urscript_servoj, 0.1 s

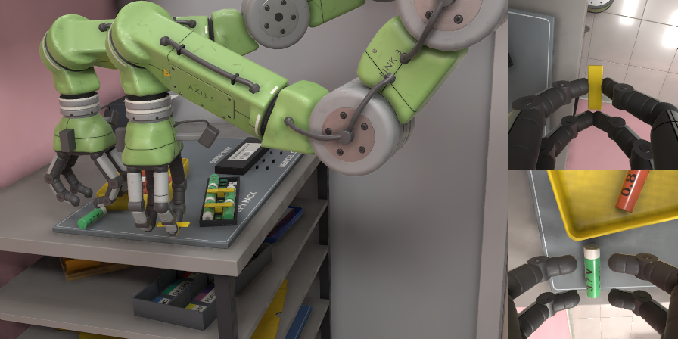R joints -30 35 22 34 36 -112 -118, 571 84 38, 0 0 -100, -100 -7 0, 26, tips 18 -21 130, 18 21 131, -18 21 130, -18 -21 130. L joints -6 -29 52 90 119 149 48, 394 167 62, 0 0 -100, -23 97 0, 7, tips 19 13 146, 18 -10 146, -18 -5 146, -18 5 145. Torso joints 789. Base. Camera -79 899 425, 39 -86 -32, -92 -39 -5
servoj([-0.5215, 0.6169, 0.3847, 0.5966, 0.6349, -1.9496, -2.0511]) # right
rq_move(203) # right
set_thumb([0.018, -0.021, 0.130]) # right
set_index([0.018, 0.021, 0.131]) # right
set_middle([-0.018, 0.021, 0.130]) # right
set_ring([-0.018, -0.021, 0.130]) # right
servoj([-0.0985, -0.4990, 0.9046, 1.5698, 2.0746, 2.6069, 0.8322]) # left
rq_move(241) # left
set_thumb([0.019, 0.013, 0.146]) # left
set_index([0.018, -0.010, 0.146]) # left
set_middle([-0.018, -0.005, 0.146]) # left
set_ring([-0.018, 0.005, 0.145]) # left
set_torso([0.789])
set_base([0.000, 0.000, 0.0000])

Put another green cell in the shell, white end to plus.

servoj([-0.5243, 0.6334, 0.3614, 0.5856, 0.6223, -1.9242, -2.0605]) # right
rq_move(202) # right
set_index([0.018, 0.021, 0.130]) # right
rq_move(255) # left
set_thumb([0.019, -0.007, 0.136]) # left
set_index([0.017, 0.019, 0.130]) # left
set_middle([-0.018, 0.022, 0.129]) # left
set_ring([-0.018, -0.020, 0.130]) # left
set_base([0.000, 0.000, 0.0003])
